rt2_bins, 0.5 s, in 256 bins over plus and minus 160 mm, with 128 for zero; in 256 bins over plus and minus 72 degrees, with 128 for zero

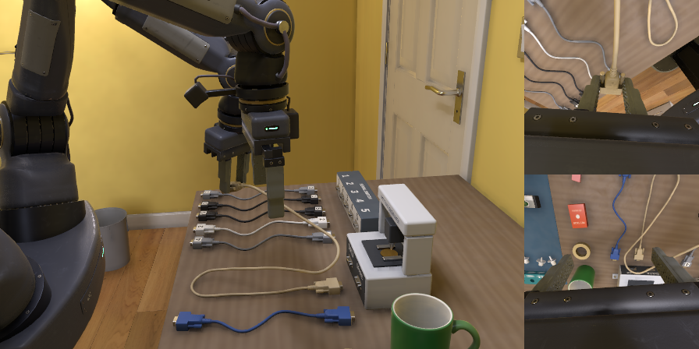R 458 -130 1045, 0 0 -100, 0 100 0, 110. L 431 104 971, -10 18 -98, -83 -56 -2, 31. Camera 357 -732 1304, 15 92 -36, 98 -17 -5

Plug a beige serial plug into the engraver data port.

0 128 128 128 128 128 128 0 160 114 136 135 131 57 255
